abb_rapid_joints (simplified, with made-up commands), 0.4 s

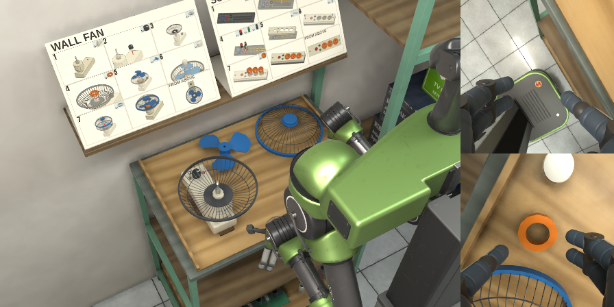R joints -12 4 107 -35 -90 -124, 518 -189 915, 1 0 -100, -64 77 0, 63, tips 0 -41 146, 12 39 147, -12 39 147. L joints -2 -42 143 13 -68 138, 265 222 918, 3 21 -98, 79 -61 -10, 51, tips 0 35 145, 12 -34 147, -12 -34 147. Torso joints 679. Base. Camera -407 675 2354, 57 -29 -77, -47 -88 -1
T_ROB_R: MoveAbsJ [-12.3,4.5,106.6,-34.7,-89.6,-123.9], v10, fine, tool0;
T_ROB_R: g_MoveTo 62.8;
T_ROB_R: Set_thumb [0.0,-40.6,145.8];
T_ROB_R: Set_index [11.5,39.1,146.9];
T_ROB_R: Set_middle [-11.5,39.3,146.8];
T_ROB_L: MoveAbsJ [-1.8,-41.9,142.6,13.1,-67.7,138.4], v10, fine, tool0;
T_ROB_L: g_MoveTo 51.3;
T_ROB_L: Set_thumb [0.0,34.7,145.3];
T_ROB_L: Set_index [11.5,-33.6,146.8];
T_ROB_L: Set_middle [-11.5,-33.8,146.7];
Set_torso [679.4];
Set_base [0.0,0.0,0.0];

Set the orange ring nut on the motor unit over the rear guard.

T_ROB_R: MoveAbsJ [-12.1,3.2,102.3,-35.0,-85.2,-120.5], v80, fine, tool0;
T_ROB_R: g_MoveTo 63.0;
T_ROB_R: Set_thumb [0.0,-40.0,145.5];
T_ROB_R: Set_index [11.5,38.9,146.9];
T_ROB_R: Set_middle [-11.5,39.7,146.9];
T_ROB_L: g_MoveTo 51.8;
T_ROB_L: Set_thumb [0.0,34.7,145.9];
T_ROB_L: Set_index [11.5,-33.9,146.8];
T_ROB_L: Set_middle [-11.5,-33.4,147.0];
Set_base [0.1,-0.1,0.0];
